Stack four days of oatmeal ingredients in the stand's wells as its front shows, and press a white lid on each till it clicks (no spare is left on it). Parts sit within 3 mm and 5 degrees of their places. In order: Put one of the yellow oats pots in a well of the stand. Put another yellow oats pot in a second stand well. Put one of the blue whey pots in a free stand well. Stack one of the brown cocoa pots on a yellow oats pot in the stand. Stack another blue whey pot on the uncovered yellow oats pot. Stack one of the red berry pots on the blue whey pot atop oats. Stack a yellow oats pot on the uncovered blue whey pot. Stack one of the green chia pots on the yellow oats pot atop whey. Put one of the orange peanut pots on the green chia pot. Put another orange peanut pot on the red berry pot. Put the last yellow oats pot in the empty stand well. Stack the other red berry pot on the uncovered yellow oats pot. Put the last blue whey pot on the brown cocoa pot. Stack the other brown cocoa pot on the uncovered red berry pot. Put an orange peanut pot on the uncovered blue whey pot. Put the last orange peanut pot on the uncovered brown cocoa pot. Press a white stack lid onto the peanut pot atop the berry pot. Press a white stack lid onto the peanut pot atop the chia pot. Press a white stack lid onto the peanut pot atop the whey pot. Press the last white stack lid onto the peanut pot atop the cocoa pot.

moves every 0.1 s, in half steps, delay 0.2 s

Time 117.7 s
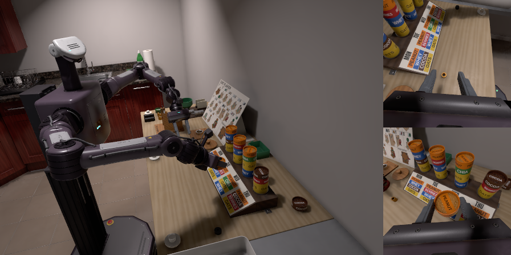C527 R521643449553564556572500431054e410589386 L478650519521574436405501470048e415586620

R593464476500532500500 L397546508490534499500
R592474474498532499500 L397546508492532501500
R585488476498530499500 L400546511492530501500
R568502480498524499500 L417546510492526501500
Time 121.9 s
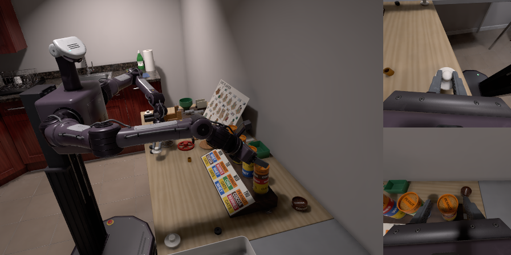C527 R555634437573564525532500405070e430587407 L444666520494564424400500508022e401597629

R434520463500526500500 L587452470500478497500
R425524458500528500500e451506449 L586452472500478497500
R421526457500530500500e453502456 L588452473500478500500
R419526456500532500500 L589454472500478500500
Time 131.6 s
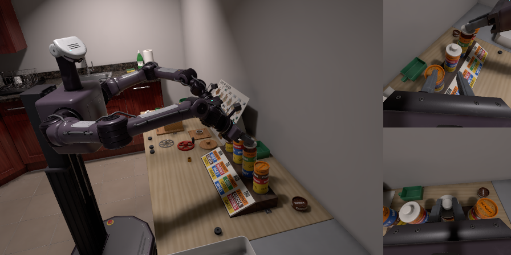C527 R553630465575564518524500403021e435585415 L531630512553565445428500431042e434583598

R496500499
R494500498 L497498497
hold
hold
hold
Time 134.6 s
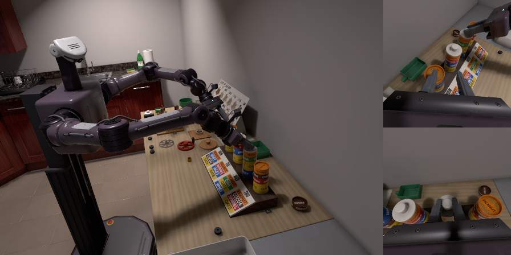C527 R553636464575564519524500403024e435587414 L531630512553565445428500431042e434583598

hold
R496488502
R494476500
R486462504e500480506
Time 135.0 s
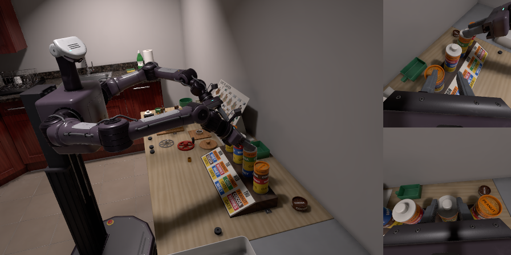C527 R553635464575564518524500403041e435587414 L531630512553565445428500431042e434583598

R475454507e496476499
R456466514e489484485
R438492522e484494475
R431524524
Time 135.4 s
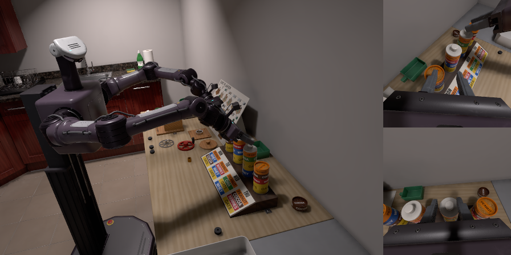C527 R550627465575564518524500403041e433582412 L531630512553565445428500431042e434583598

R435550523
R452562519
R467558513
R478544507
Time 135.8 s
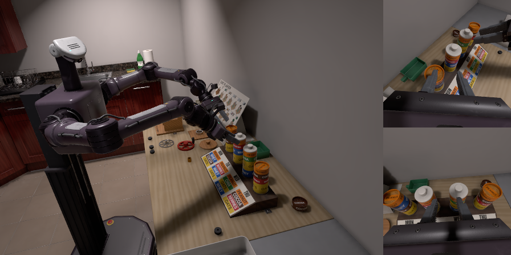C527 R536634471575564518524500403041e429585405 L531630512553565445428500431042e434583598

R485528505
R490510502
hold
R497498500
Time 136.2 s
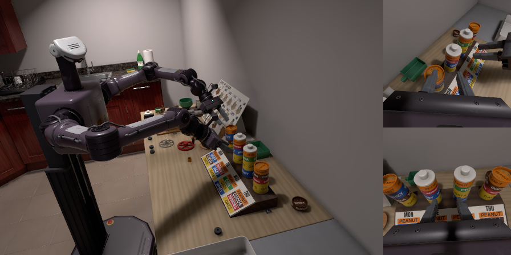C527 R532643472575564518524500403041e429588404 L531630512553565445428500431042e434583598

hold
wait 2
B499502500
B497506498
B495512496
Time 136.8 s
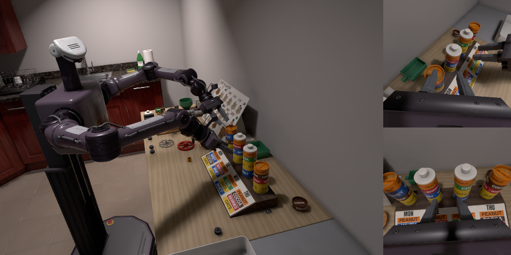C527 R532643472575564518524500403041e429588404 L531630512553565445428500431042e434583598

B492519495
B489526494
B487532492
B485538491
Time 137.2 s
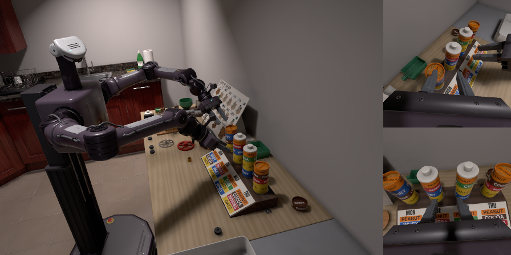C527 R529643475575564518523500403041e426588408 L529630514552565444427500432042e433583602

B483543489
B481547488
B479552487
B478556486
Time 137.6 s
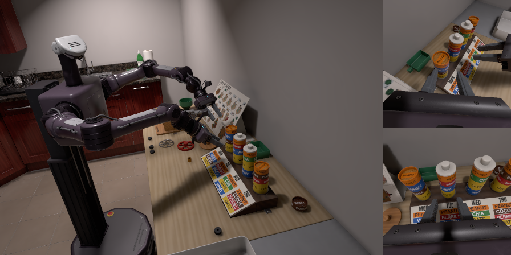C527 R522643487575564516520500402041e417588423 L523630526551565443425500434042e430583616

B477559485
B476561484
B474563484
B474565484
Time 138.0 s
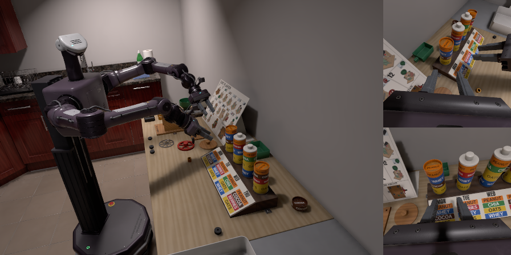C527 R512643504576564512516500401041e404588445 L514630544548565441422500437042e425583637

B474565483
R499498502 B474565483
B474565484
B475563484
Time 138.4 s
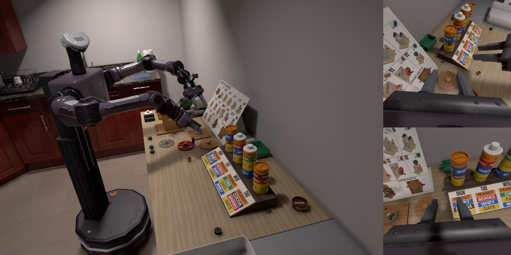C527 R501643525576564508511500401041e390588471 L505630564545565438419500441042e422583663

B476561484
B477558485
B478555486
B479551487
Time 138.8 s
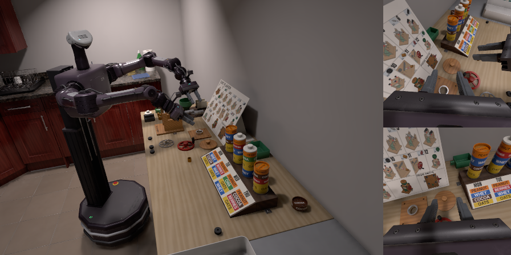C527 R491643549577564504505500400041e375588504 L497630588541564436416500446042e419583693

B481547488
B484541489
B486536491
B487530492
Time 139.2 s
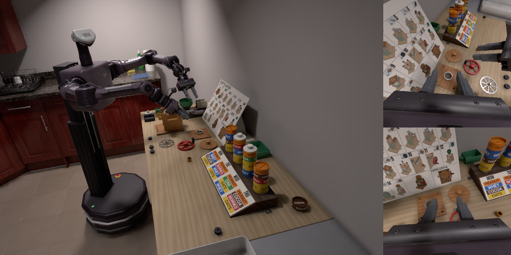C527 R484643566577564501501500400041e367588525 L492630605539564434414500449042e418583712

B490524494
B493518495
B495512497
hold
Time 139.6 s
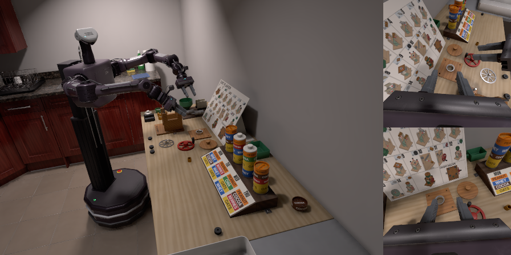C527 R481643575577564499499500400041e364588534 L490630614537564433413500451042e418583720

hold
hold
hold
hold
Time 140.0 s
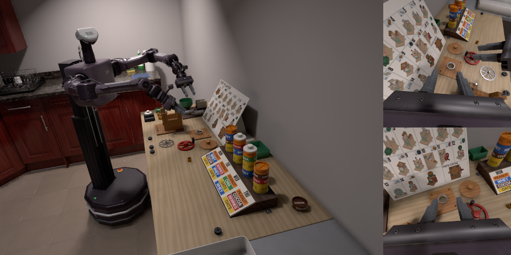C527 R480643577577564499499500400041e363588537 L489630616537565433412500452042e417583723

hold
R491492511500498500506 L499500510500498500506
R483488520500494500500 L504502517
R474480533500488500500 L509504532502496501500
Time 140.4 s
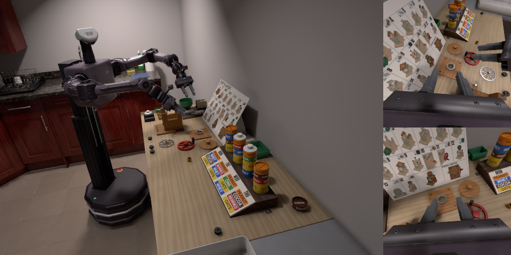C527 R480643577577564499499500400041e363588537 L489630615537565433412500452042e417583723

R464472550500484500500 L516506546502492501500
R450468568500480500500 L519510560502490501500
R440470580500476500500 L524516572503488503500
R435480586500472500500 L528518580504488501500
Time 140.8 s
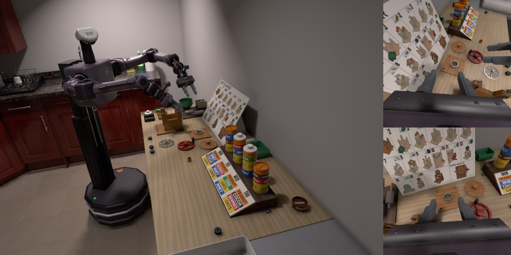C527 R475639584577564505507500400047e361587536 L492631622539565435414500448048e416583726

R433492588500470500500 L531518583504488501500
R433498588500470500500e502496501 L531520583503486503500
R432500589500472500500e506494505 L529522582503486503500
R432500589500472500500e509496508 L529522582503486503500
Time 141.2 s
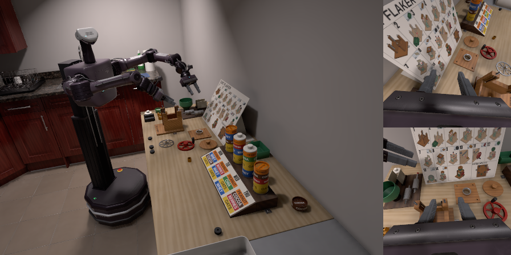C527 R459635606574564523530500404047e358585534 L499636641545568441420500440048e413585736

R432500589500470500500 L529522582503486503500
R430500588500470500500 L528524580503488503500
R430504588502472501500 L528528580503488503500
R433516585502472501500 L528530578503488503500
